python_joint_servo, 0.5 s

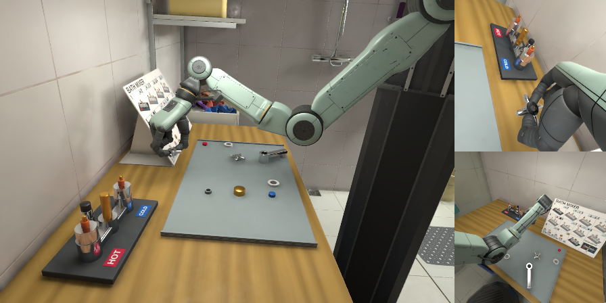R joints 63 31 86 32 -96 -51, 454 -490 95, 0 0 -100, 100 -5 0, 10, tips 22 35 129, 24 74 131, 8 54 76, -13 52 68. Torso joints 640. Base. Camera 896 143 456, -67 -62 -41, -69 72 5
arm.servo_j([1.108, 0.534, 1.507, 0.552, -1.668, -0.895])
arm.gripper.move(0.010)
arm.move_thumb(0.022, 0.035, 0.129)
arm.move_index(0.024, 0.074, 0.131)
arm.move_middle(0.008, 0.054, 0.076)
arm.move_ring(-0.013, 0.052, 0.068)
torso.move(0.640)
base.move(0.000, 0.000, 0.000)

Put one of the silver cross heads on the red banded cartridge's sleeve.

arm.servo_j([0.895, 0.587, 1.483, 0.459, -1.589, -0.699])
arm.gripper.move(0.000)
arm.move_thumb(0.023, 0.045, 0.125)
arm.move_index(0.026, 0.063, 0.125)
